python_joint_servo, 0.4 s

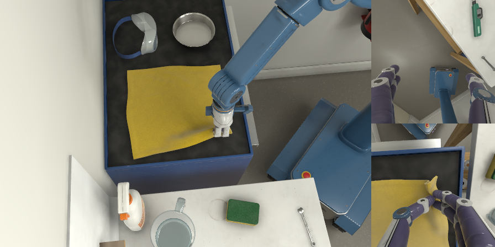R joints 127 32 74 -22 -49 -57, 592 -453 122, 3 3 -100, 72 70 4, 0, tips 0 -6 145, 12 7 146, -12 5 147. L joints 128 0 67 0 -60 90, 661 225 208, 0 0 -100, 0 -100 0, 126, tips 0 75 145, 12 -74 147, -12 -74 147. Torso joints 845. Camera 988 -267 1125, -31 -25 -92, -63 78 0
right.servo_j([2.219, 0.566, 1.300, -0.386, -0.847, -0.988])
right.gripper.move(0.000)
right.move_thumb(0.000, -0.006, 0.145)
right.move_index(0.012, 0.007, 0.146)
right.move_middle(-0.012, 0.005, 0.147)
left.servo_j([2.237, -0.001, 1.173, 0.000, -1.043, 1.572])
left.gripper.move(0.126)
left.move_thumb(0.000, 0.075, 0.145)
left.move_index(0.012, -0.074, 0.147)
left.move_middle(-0.012, -0.074, 0.147)
torso.move(0.845)

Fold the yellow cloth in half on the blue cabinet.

right.servo_j([2.457, 0.755, 1.406, -0.591, -0.939, -0.948])
right.gripper.move(0.001)
right.move_thumb(0.000, 0.021, 0.128)
right.move_index(0.012, -0.015, 0.135)
right.move_middle(-0.012, -0.017, 0.134)
